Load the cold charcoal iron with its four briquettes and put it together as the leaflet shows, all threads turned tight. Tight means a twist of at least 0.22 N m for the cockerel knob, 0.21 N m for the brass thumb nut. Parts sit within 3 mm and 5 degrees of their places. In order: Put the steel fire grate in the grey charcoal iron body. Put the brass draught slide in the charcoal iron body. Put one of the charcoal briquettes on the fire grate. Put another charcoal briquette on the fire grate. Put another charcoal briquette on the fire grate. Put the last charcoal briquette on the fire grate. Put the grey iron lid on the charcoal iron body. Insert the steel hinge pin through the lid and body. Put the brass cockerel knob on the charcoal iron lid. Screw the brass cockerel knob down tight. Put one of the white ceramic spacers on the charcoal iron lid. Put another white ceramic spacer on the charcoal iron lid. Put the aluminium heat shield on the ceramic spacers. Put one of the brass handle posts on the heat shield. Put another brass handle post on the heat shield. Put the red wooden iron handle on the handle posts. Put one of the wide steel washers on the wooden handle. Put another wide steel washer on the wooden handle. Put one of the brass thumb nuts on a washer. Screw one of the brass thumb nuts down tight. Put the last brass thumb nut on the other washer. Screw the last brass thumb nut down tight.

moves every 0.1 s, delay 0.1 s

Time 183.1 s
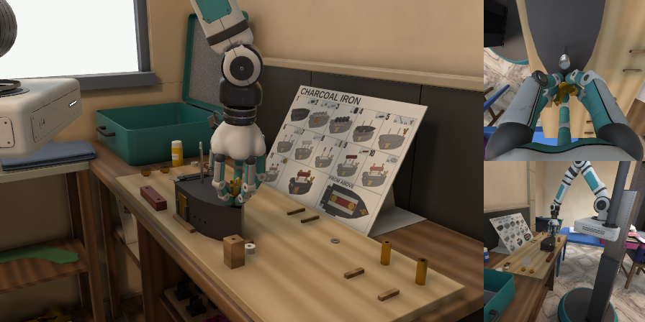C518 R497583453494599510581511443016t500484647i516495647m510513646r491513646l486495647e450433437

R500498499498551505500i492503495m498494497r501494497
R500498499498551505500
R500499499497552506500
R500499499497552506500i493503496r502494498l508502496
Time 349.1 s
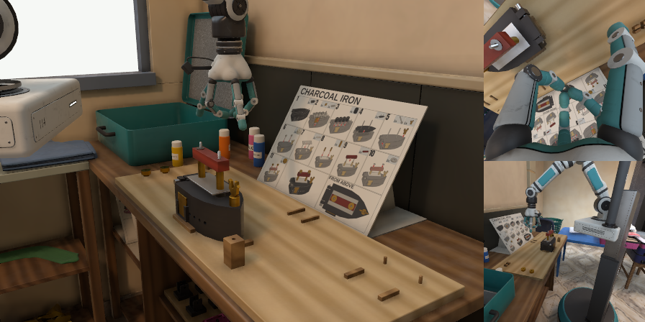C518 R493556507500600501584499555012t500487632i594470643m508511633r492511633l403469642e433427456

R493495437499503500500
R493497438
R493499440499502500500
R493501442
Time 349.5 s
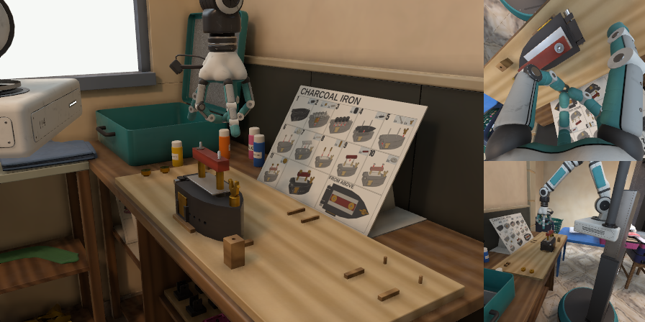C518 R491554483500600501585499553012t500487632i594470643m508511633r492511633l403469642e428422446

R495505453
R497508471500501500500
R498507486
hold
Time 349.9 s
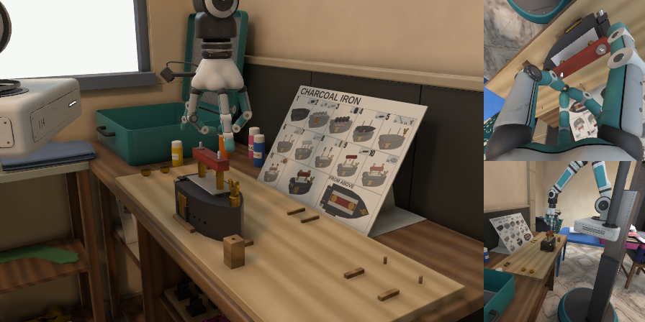C518 R489557466500600501586499551012t500487632i594470643m508511633r492511633l403469642e425420438

R499500498499500500500
hold
hold
Rt500503499i499500500r503497497
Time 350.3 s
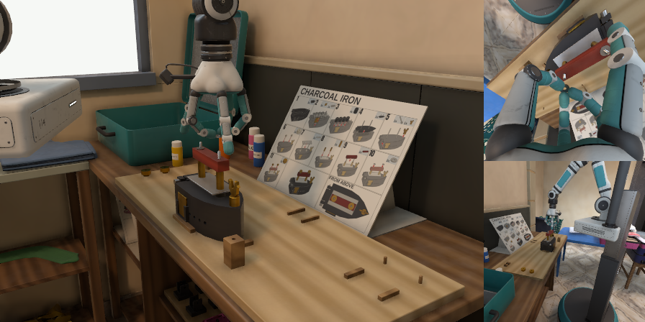C518 R489557466500600500586500551012t500487632i594470643m508511633r492511633l403469642e425420439

hold
hold
R500505499
R499512499500500499500
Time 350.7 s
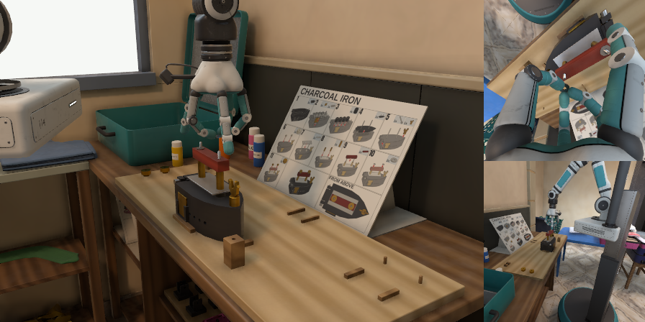C518 R489558466500600500586500551011t500486633i593470643m508511633r492511633l403469642e426420439

R499514499
R499512499500500499500
R499507499
hold
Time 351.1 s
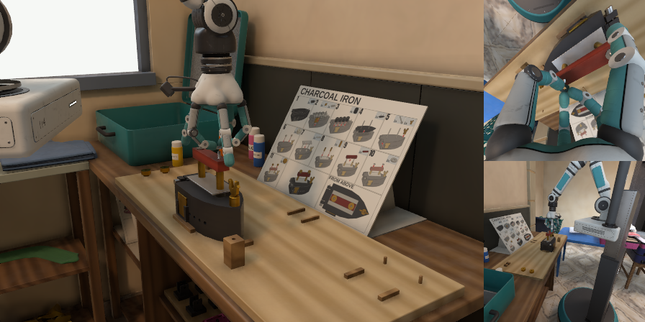C518 R489563466501600500586499551011t500486633i593470643m508511633r492511633l403469642e429421440

hold
hold
R500500499
R500501499
R499501499
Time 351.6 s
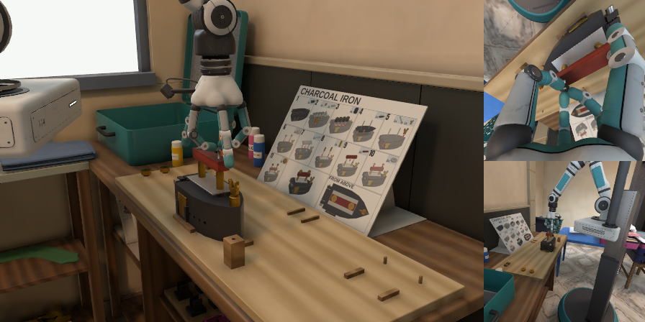C518 R489564466501600500586499551011t500486633i593470643m508511633r492511633l403469642e430422441

R499501499
R499502499
R499502499t500504497r502497498
R499502499
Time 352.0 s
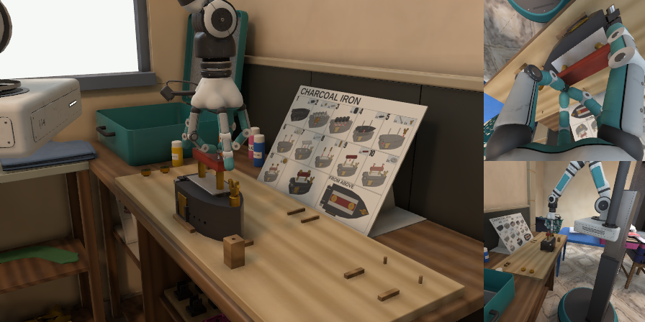C518 R489565466501600500586499551011t500486633i593470643m508511633r492511633l403469642e431422441

R499502498
R499503498
R499504499
R500505499
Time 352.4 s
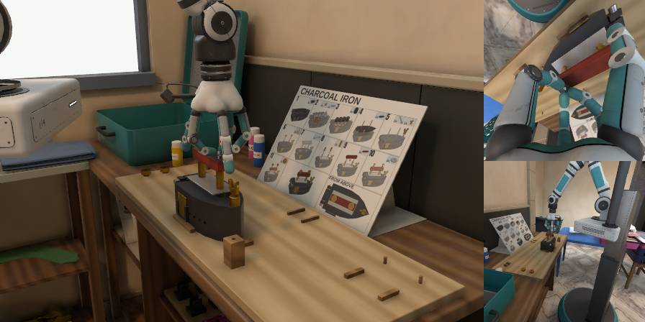C518 R489567466501600500586499551011t500487633i593470643m508511633r492511633l403469642e432423442

R500504499
R499502499
hold
hold
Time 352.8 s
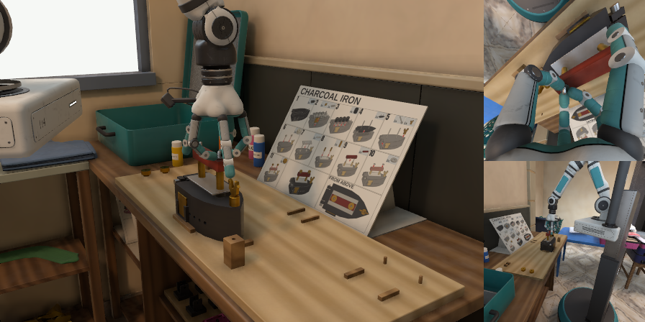C518 R489568466501600500586499551011t500487633i593470643m508511633r492511633l403469642e433423442

hold
Rt500502499m499499499r501498499l498499498
Rt500500499m500499500r500499500l499500500
Rt500499500m500501500r500501500
Rm501501500r499501500
Rt500498500m501502500r499502500
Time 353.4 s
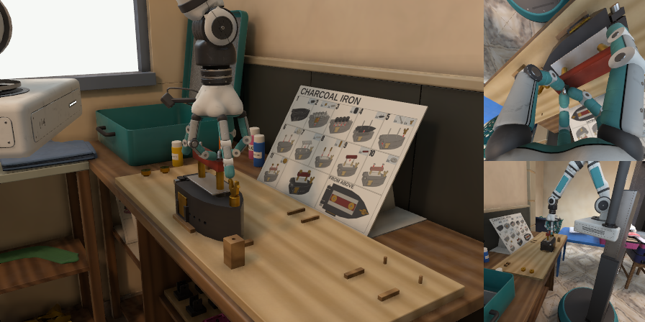C518 R489568466501600500586499551012t500486633i593470643m508511633r492511633l403469642e433423442

Rt500495500i509497495m503504500r497504500l492497495
Rt500493500i511496493m505506500r496506500l491497493
Rt500493500i512496492m504506500r496506500l490496492
Ri510497493
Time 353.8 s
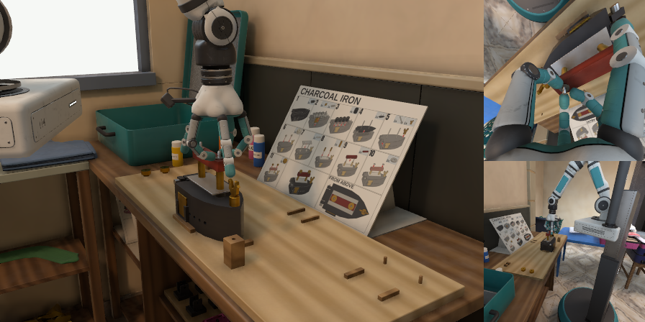C518 R489568466501600500586499551024t500480633i601467638m512516633r488516633l397467638e433423442

Ri507498495
Ri506498495l496499496
Rl496499496
Ri503499497
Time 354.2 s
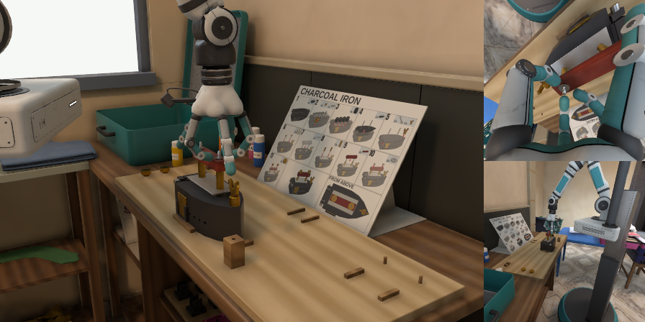C518 R489568466501600500586499551030t500477633i610464631m513519633r486519633l391465633e433423442

Rl498499498
R499494499
R499486499
R499481499l496499496
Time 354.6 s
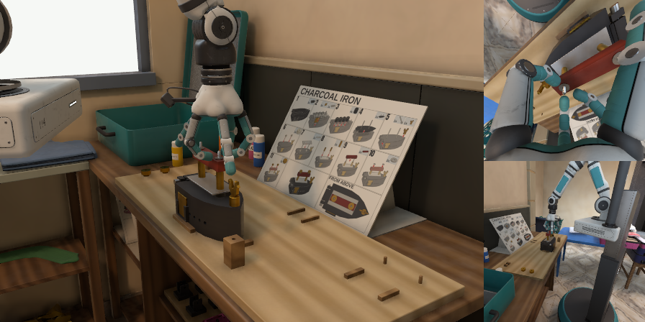C518 R489567466501600500586499551030t500477633i613463629m513519633r486519633l392465634e431422441

R499480499
R499484499
hold
hold
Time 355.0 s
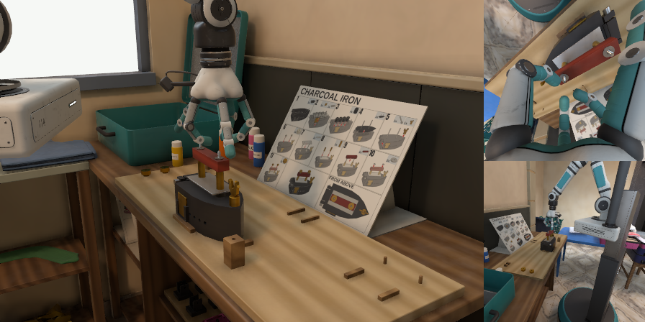C518 R489560466501600500586499551030t500477633i613463629m513519633r486519633l392465634e427420439

hold
hold
Rt500498502i499500501m502502502r499502502l497499498
Rt500484511i493502507m510513511r490513511l503501503
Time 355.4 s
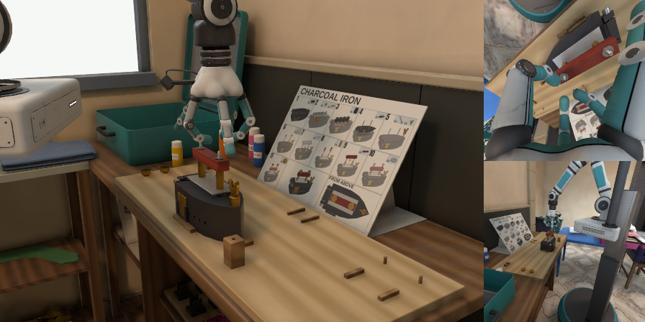C518 R489560466501600500586499551030t500477633i613463629m513519633r486519633l392465634e427420439

Rt500462517i483506513m524533517r476533517l513504509
Rt500446511i477508515m531542512r469542512l521507512
Rt500452502i480507512m527537503r473537503l519506510
Rt500471496i488504506m518525496r482525496
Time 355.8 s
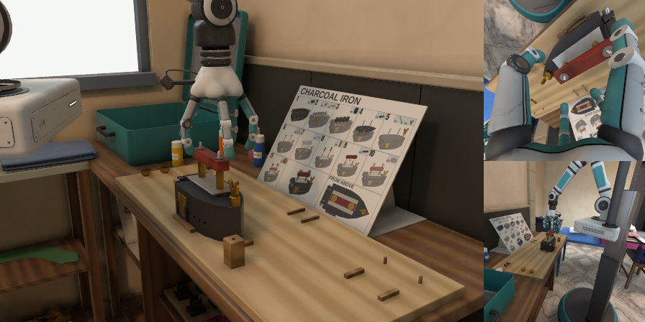C518 R489560466501600500586499551135t500422649i591470644m544560650r456560650l410471644e427420439

Rt500488497
Rm504505498
hold
hold
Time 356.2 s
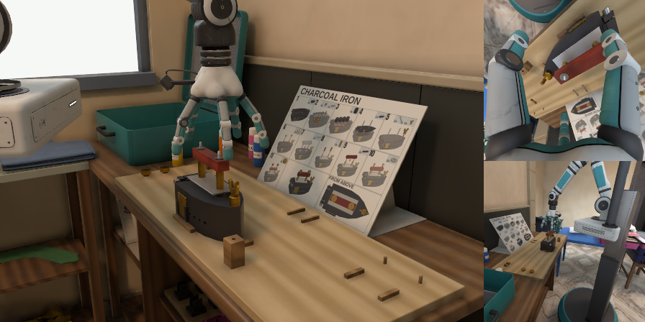C518 R489560466501600500586499551158t500410646i586472647m553572647r447572647l414472646e427420439

R497492502500498500500t500507500i496501500m498497500r502497500l504501500
R494485509500496500500t500510500i493502500m495494500r504494500l507502500
R487485527500490500500t500512500i491503500m494492500r506492500l509503500
R479490544500484500500t500509500i491503500m494492500r506492500l510503500
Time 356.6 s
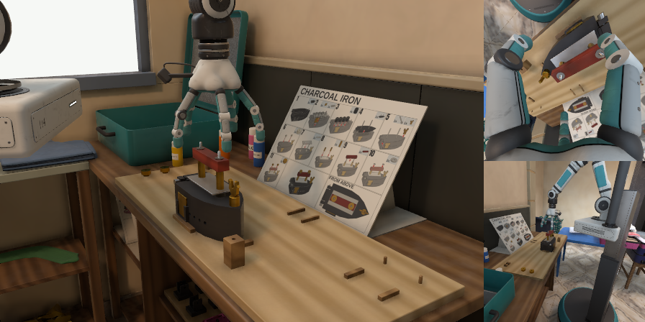C518 R486555472501600500582499558146t500420647i579474647m548566647r452566647l421474647e423419440

R474494553500478500500t500506500i490503500m494492500r506492500l510503500
R473497556500474500500t500504500i490503500m494491500r506492500l510503500
R472499556501471501500t500504500i490503500m494491500r507491500l510503500
R472501556501469501500t500505500i490503500m494491500r507491500l510504500
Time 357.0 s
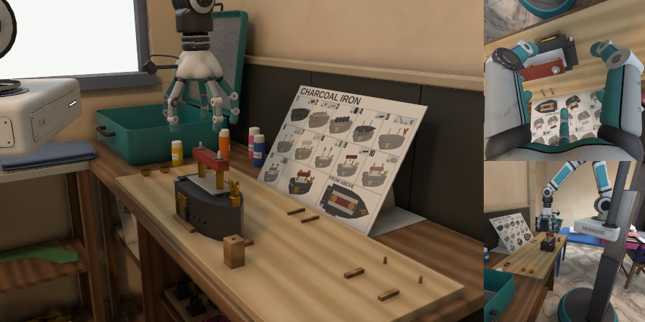C518 R477554494502600499559500581127t500427647i568478647m541557647r458558647l432478647e420419445

R473507556500468501500t500507500i490503500m493491500r507491500l511504500
R474513556500467501500t500508500i489504500m493491500r507491500l511504500
R474520554501466501500t500508500i489504500m493491500r507490500l511503500
R474525552501466501500t500508500i489504500m493491500r507490500l511503500
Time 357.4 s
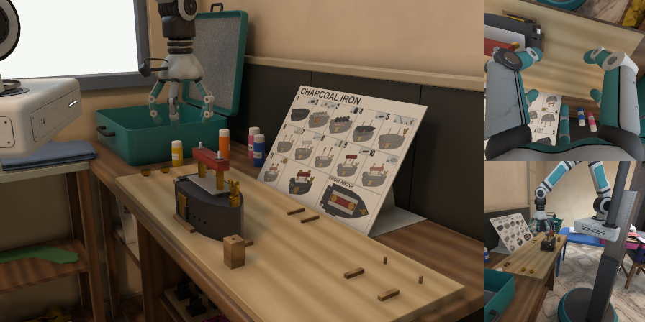C518 R464560522501600499507501600100t500437647i554483647m533545647r468545647l447483647e421425462

R475527552501467501500t500508500i489503500m493490500r507490500l511504500
R476527552501468501500t500508500i489503500m493490500r507491500l511504500
R476528551501470501500t500509500i489504500m493490500r507491500l511504500
R476528550501473500500t500510500i489504500m493491500r507491500l511504500
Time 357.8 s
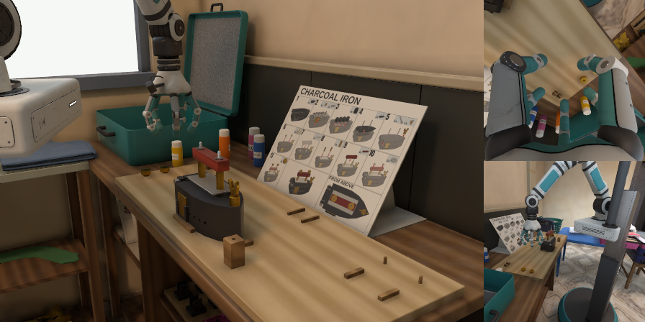C518 R454570542500600499465501593077t500446647i542486647m525535647r475535647l458487647e422433476

R477530547501477500500t500511500i489504500m493491500r507490500l511503500
R480532541501482500500t500511500i494502500m497495500r503495500l505501500
R488528525502489500500t500511500i494502500m497495500r503495500l505501500
R495521509502495501500t500511500i496501500l504501500
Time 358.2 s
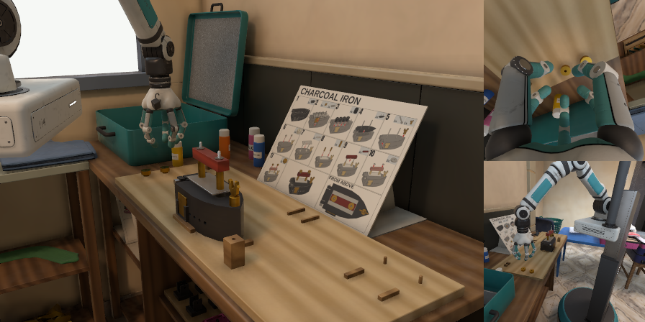C518 R445584562500600499437501578053t500460647i532490647m519526647r481526647l469490647e421448492

R499511501501498501500t500501499i497501499m498498499r501498499l502501499
Rt500507497i488504495m493491495r507491495l512504495
Rt500502500i499500500m499500500r500499500l501501500
Rt500503501m501502501r499502501l499500501
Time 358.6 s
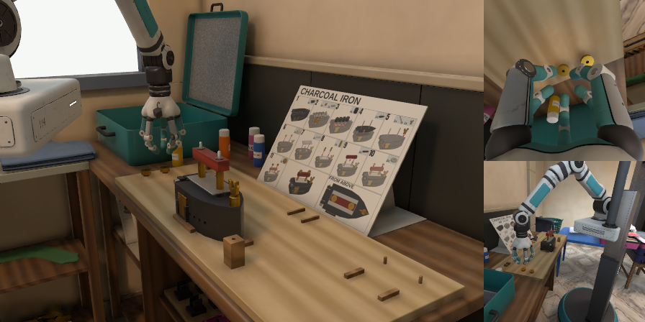C518 R444588563500600500435500576037t500469645i523493645m514520645r486520644l477492644e421452495

Rt500502501m503504502r497504502
Rt500505498i493502497m496494497r504494497l507502497
R500499498t500502500i501500500m501501500r499501500l499499500
Rt500500501l498499501
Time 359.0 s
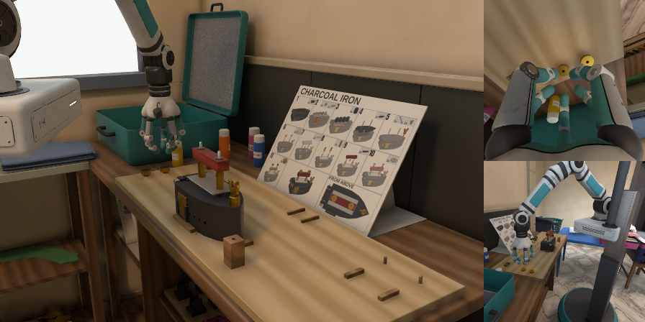C518 R445588563500600500435500576036t500472645i524492645m514520645r485520645l477492645e421452495

hold
Rr499502501
R500499499
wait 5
R500508499
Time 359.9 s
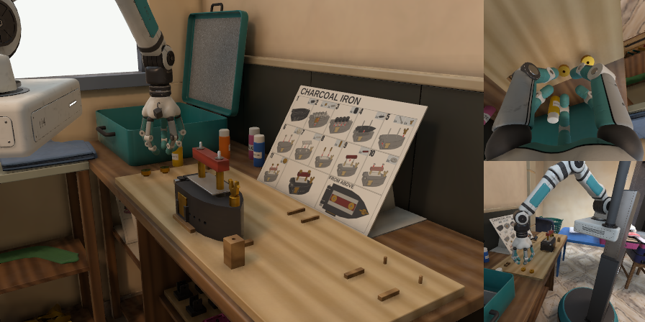C518 R445588563500600500435500576042t500471647i527491647m517524646r483524646l473491647e421452495

R500519499
R500527499
R500528499
R500522499
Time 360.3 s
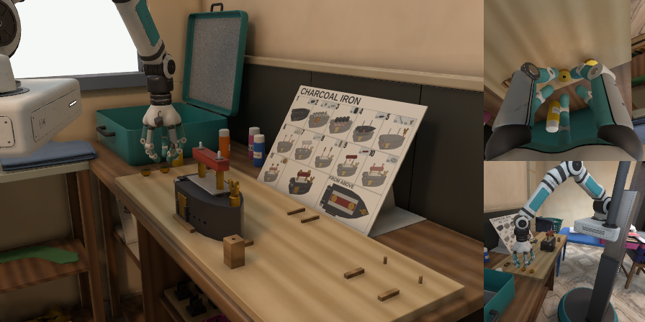C518 R445596563499600500435500576042t500471647i527491647m517524646r483524646l473491647e422457498

R500514498
R499506498
R499501499
hold
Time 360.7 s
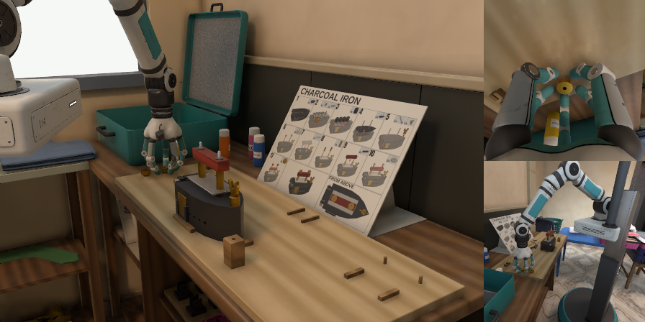C518 R445603562499600500435500576042t500471647i527491647m517524646r483524646l473491647e423462501

hold
Rt500504500i497501500m499498501r502497500l503501500
Rt500506500i495501500m498497501r503496500l504502500
Rt500506500m497496500r503496500l505502500
Rt500506500i495502500m497495500r503496500l505502500
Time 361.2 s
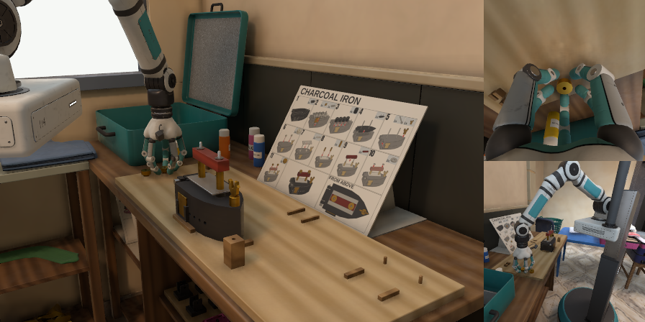C518 R445603563500600500435500576036t500476647i524492647m516522647r485521647l476492647e423462501

Rt500506500i495502500m497495500r503496500l505501500
Rt500506500i495502500m497495500r503496500l505501500
Rt500506500i495502500m496495500r503496500l505502500
Rt500501500i495502500m496495500r500499500l501500500
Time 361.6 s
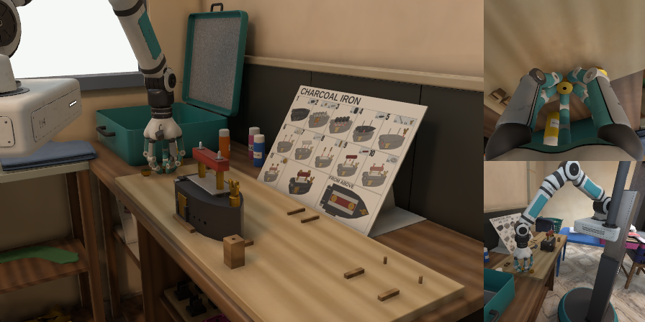C518 R445603563500600500435500576025t500481647i520494647m513517647r487518647l480494647e423462501

Rt500504497i496501497m497496497r503496497l504501497
Rt500507496i492503495m494492494r506492495l509503495
Rt500511494i488504492m492489491r509488492l514504492
Rt500510495i489504494m492489493r508489493l513504493
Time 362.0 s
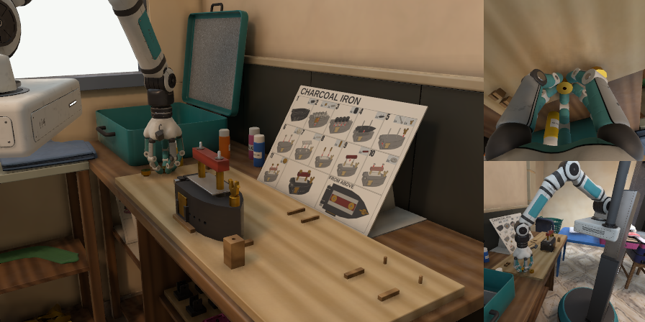C518 R445603562499600500435500576023t500482647i518494647m511516647r488517647l481494647e423462501

hold
Rl512503494
hold
hold
R500490499
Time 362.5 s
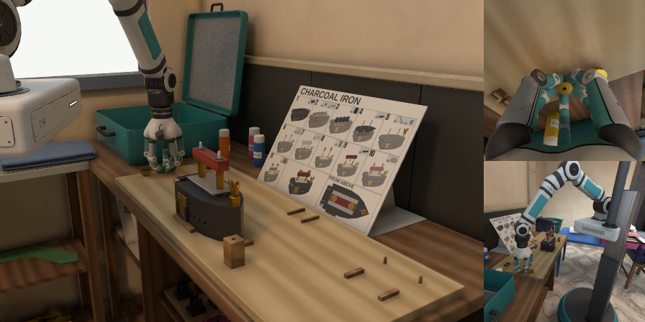C518 R445603563500600500435500576022t500483647i517494646m511516647r488516646l482494646e423462501

R501480497500499499500
R506470484500495499500
R512465468500490500500
R518464457500485500500
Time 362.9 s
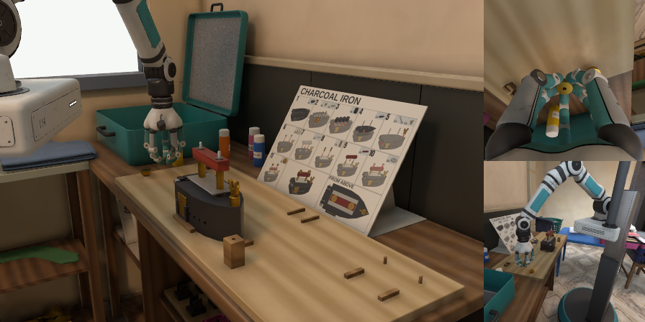C518 R448591556500600500429500570022t500483647i517494646m511516647r488516646l482494646e423451493

R520467451500481500500
R521469449500479500500
R521470449499477500500
R521470449499476500500
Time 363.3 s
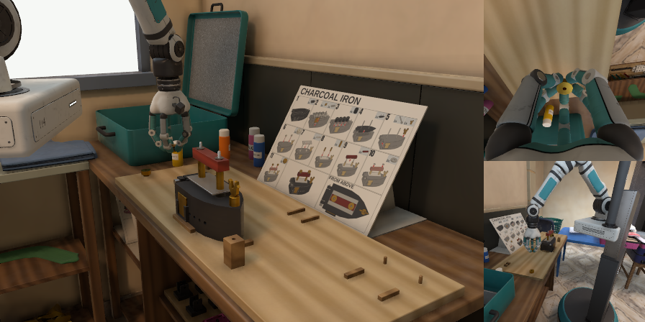C518 R457578534500600501411500545022t500483647i517494646m511516647r488516646l482494646e425436477

R521470449499475500500r509490494
R522470448499475500500
R522470448499476500500
R521469448499477500500
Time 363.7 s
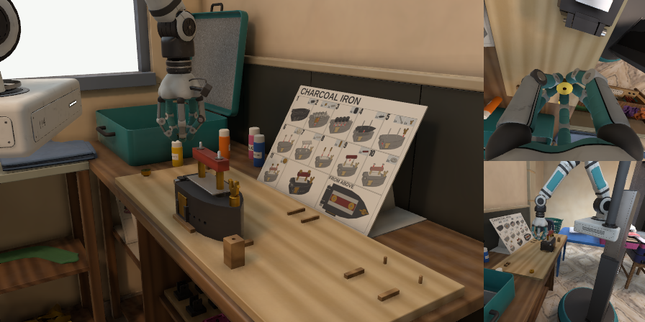C518 R466566514500600501401500514022t500483647i517494646m511516647r488516647l482494646e425427464

R521470449499479500500
R521473450499482500500
R519477454499485500500
R514487466499490499500
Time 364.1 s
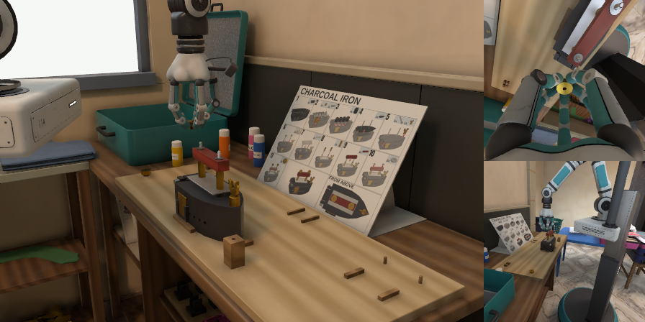C518 R476553490500600501402500481022t500483647i517494646m511516647r488516647l482494646e419419444

R508497479499494499500
R504501490
hold
hold
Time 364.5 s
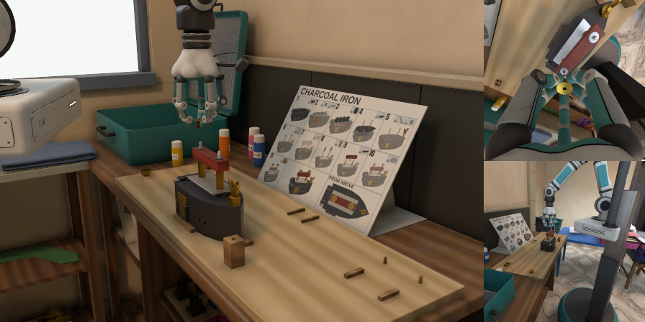C518 R478553485500600500403500476022t500483647i517494646m511516647r488516647l482494646e419418442

hold
hold
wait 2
R499506499
R500512499
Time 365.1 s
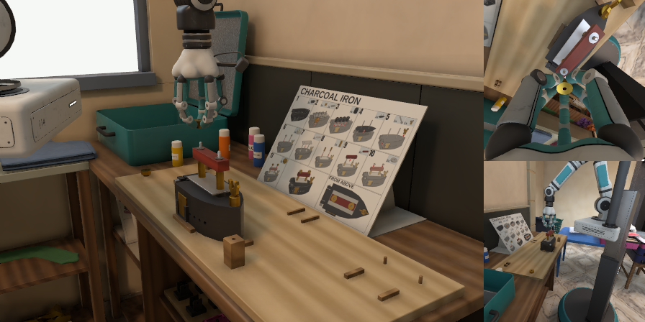C518 R478554485500600500403500476022t500483647i517494646m511516647r488516647l482494646e420419443

R500514499
R501513499500500499500
R500511498
R499508499
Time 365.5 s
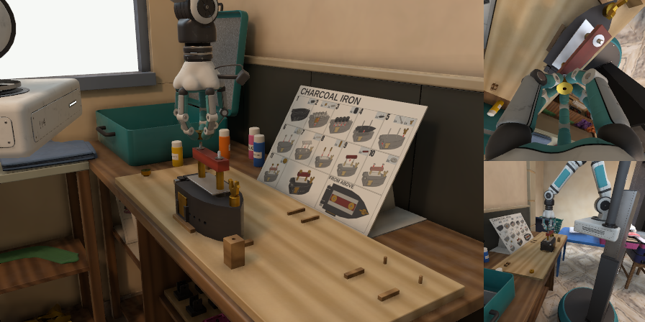C518 R479560485501600500403501476022t500483647i517494646m511516647r488516647l482494646e424421446

R499507499i491505495m493489493r509490493l512502494
R499507499
hold
hold
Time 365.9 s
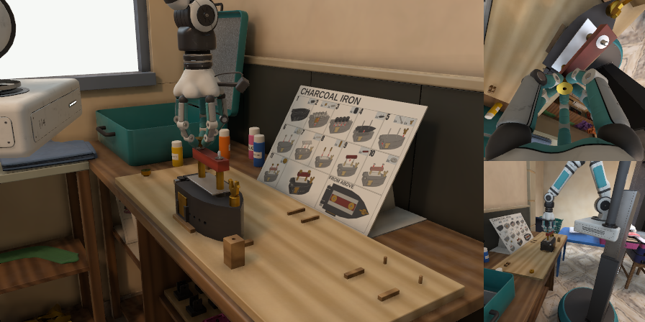C518 R479563485501600500403501476022t500483647i518494646m511516647r488516646l482494646e426421447

hold
hold
R500499498500516500500
R499499498500534500500
R499499498500544500500
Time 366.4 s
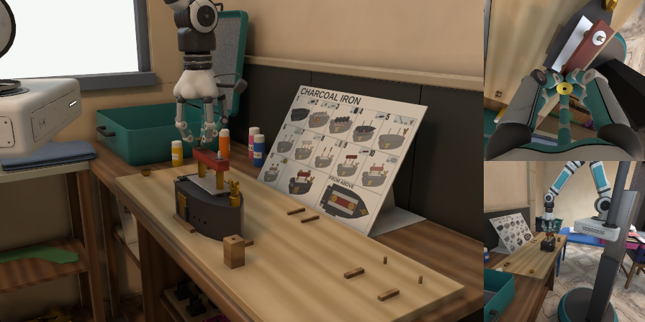C518 R479563485501600500400501493022t500483647i518494646m512516647r488516646l482494646e426421447

R499499498500548500500
R499499498500550499500
R499499498500550499500
R498499499501550500500
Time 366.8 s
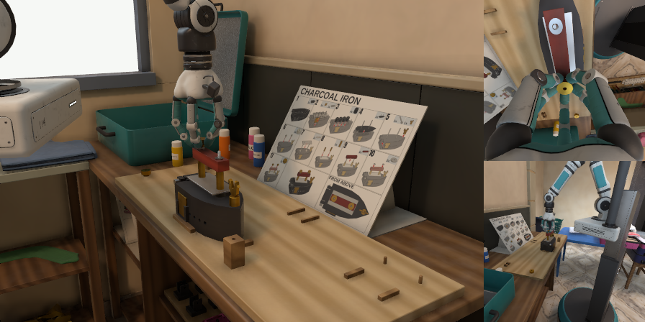C518 R479563485501600499427501569022t500483647i518494646m512516647r488517646l482494646e426421447

R498499499501550500500
R499499499500550500500
R498499499500550500500
R498499499500550499500
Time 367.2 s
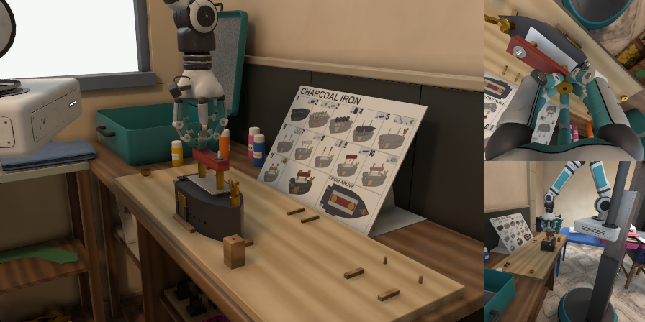C518 R478563485500600499486501599022t500483647i518494646m512515646r489517646l482494646e426421447

R499499499500551499500
R499499500501551500500
R499499500501550500500
R499499500500550499500t499510495i490505495m491490494
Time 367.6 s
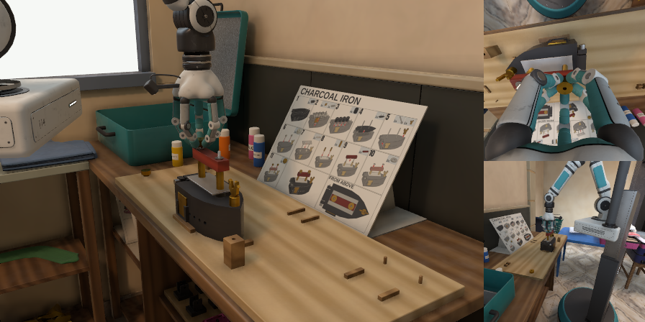C518 R478563485500600499567500574022t500483647i518494646m512515646r489517646l482494646e426421447

R499499500500550499500
R500499500501550500500
R500499500501550500500
R500499500500550499500
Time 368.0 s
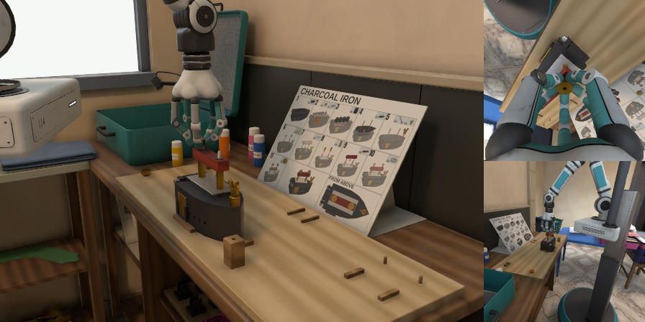C518 R478563485500600499599500517022t500483647i518494646m512515647r488516646l482494646e426422447

R500499500500551499500
R501499500501551499500
R501499499501550499500
R501499499501550499500
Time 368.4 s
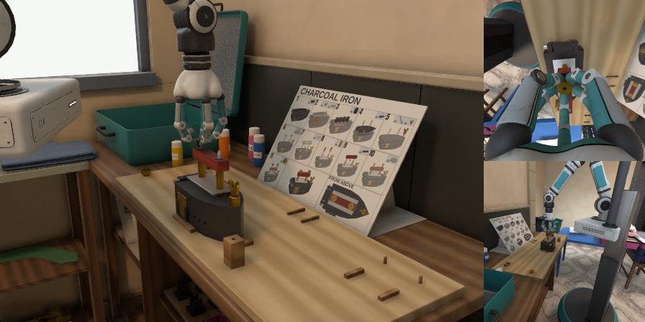C518 R478563485501600499576499436022t500483647i518494646m511516647r488516646l482494646e426422448

R501499499500550500500
R501499499500551500500
R501499499501552499500
R501499498501553499500
